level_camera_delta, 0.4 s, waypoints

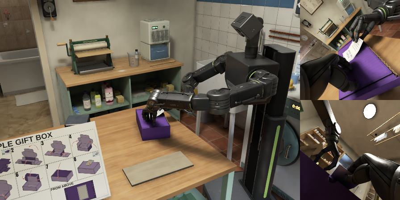R 44 664 1349, -84 37 -39, -34 -93 -15, 1, tips 12 32 105, 18 44 106, 3 47 106, -11 48 102, -23 51 91. L -6 679 1237, -1 100 1, 34 1 -94, 35, tips 13 -16 105, 18 -63 105, 4 -63 105, -11 -64 103, -23 -66 92. Base. Camera 765, -1 41 91, 100 3 0

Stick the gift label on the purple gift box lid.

R501506502500500500499t502515494i499491497m500496498r500491500l500490500 L501507499500500499505t499504500m501499502r500500500l500500500 B500500500
